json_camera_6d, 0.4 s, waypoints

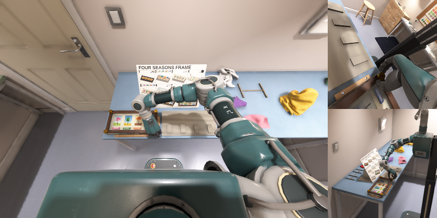R -51 132 678, -1 47 88, 53 75 -39, 29, tips 15 25 125, 24 68 125, 7 68 126, -10 40 65, -22 39 58. Base. Head 0 62. Camera 1495, 0 -47 -88
{"arm": {"position": [-0.051, 0.132, 0.678], "rotation": [0.846, -0.465, 0.260, 0.532, 0.751, -0.391], "gripper": 0.029, "thumb": [0.015, 0.025, 0.125], "index": [0.024, 0.068, 0.125], "middle": [0.007, 0.068, 0.126], "ring": [-0.010, 0.040, 0.065], "little": [-0.022, 0.039, 0.058]}, "base": [0.000, 0.000, 0.000], "head": [0.001, 1.081]}

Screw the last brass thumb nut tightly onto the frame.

{"arm": {"position": [-0.053, 0.131, 0.678], "rotation": [0.636, -0.683, 0.359, 0.772, 0.565, -0.292], "gripper": 0.028, "thumb": [0.014, 0.025, 0.125], "index": [0.024, 0.067, 0.125], "middle": [0.007, 0.068, 0.126], "ring": [-0.010, 0.040, 0.065], "little": [-0.022, 0.039, 0.059]}, "base": [0.000, 0.000, 0.000], "head": [0.000, 1.081]}
